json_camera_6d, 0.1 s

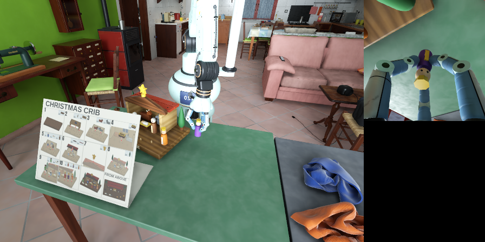R 73 26 828, -8 87 49, 100 7 4, 21, tips 0 -18 146, 16 9 146, -17 10 146. Base. Camera 559, 0 -84 -54
{"arm": {"position": [0.073, 0.026, 0.828], "rotation": [0.005, -0.493, 0.870, 0.997, 0.074, 0.036], "gripper": 0.021, "thumb": [0.000, -0.018, 0.146], "index": [0.016, 0.009, 0.146], "middle": [-0.017, 0.010, 0.146]}, "base": [0.000, 0.000, 0.000]}

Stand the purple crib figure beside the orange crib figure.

{"arm": {"position": [0.048, 0.005, 0.812], "rotation": [0.429, -0.428, 0.796, 0.901, 0.263, -0.344], "gripper": 0.006, "thumb": [0.000, -0.008, 0.142], "index": [0.003, 0.001, 0.139], "middle": [-0.004, 0.003, 0.140]}, "base": [0.000, 0.000, 0.000]}
